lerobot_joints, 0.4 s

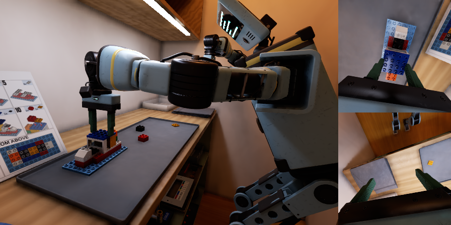R joints 151 46 -90 113 -59 102 -110, 402 -201 1125, -1 0 -100, 0 100 0, 110. L joints 114 64 -79 76 86 -96 -70, 545 507 933, 0 1 -100, 99 14 0, 57. Torso joints 387. Camera 115 890 1125, 43 -87 -22, -89 -46 6
{"right_j1.pos": 151.4, "right_j2.pos": 46.4, "right_j3.pos": -90.4, "right_j4.pos": 113.4, "right_j5.pos": -58.8, "right_j6.pos": 102.1, "right_j7.pos": -109.6, "right_grip.pos": 100, "left_j1.pos": 113.9, "left_j2.pos": 63.9, "left_j3.pos": -79.1, "left_j4.pos": 76.0, "left_j5.pos": 85.9, "left_j6.pos": -96.4, "left_j7.pos": -70.1, "left_grip.pos": 52, "t1.pos": 387.0}

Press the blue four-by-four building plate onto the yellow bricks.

{"right_j1.pos": 151.4, "right_j2.pos": 46.3, "right_j3.pos": -90.4, "right_j4.pos": 113.4, "right_j5.pos": -58.9, "right_j6.pos": 102.1, "right_j7.pos": -109.6, "right_grip.pos": 100, "left_j1.pos": 113.8, "left_j2.pos": 63.6, "left_j3.pos": -79.2, "left_j4.pos": 75.7, "left_j5.pos": 85.8, "left_j6.pos": -96.5, "left_j7.pos": -70.1, "left_grip.pos": 65, "t1.pos": 387.2}
